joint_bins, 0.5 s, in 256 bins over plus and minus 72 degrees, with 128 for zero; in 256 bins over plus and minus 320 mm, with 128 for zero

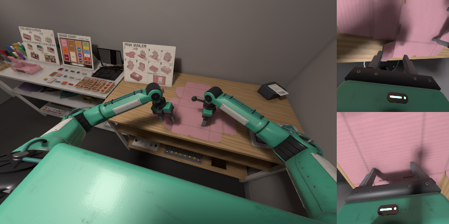R joints 58 22 -71 84 60 -92 -34, 612 -84 15, 0 0 -100, 100 1 0, 99. L joints 43 39 -54 112 68 -88 58, 505 129 70, 0 -32 -95, 0 -95 32, 61. Torso joints 655. Base. Camera 123 23 639, 60 16 -78, 27 -96 0

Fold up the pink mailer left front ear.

128 128 128 128 128 128 128 229 131 115 124 125 125 131 137 138 128 128 128 128
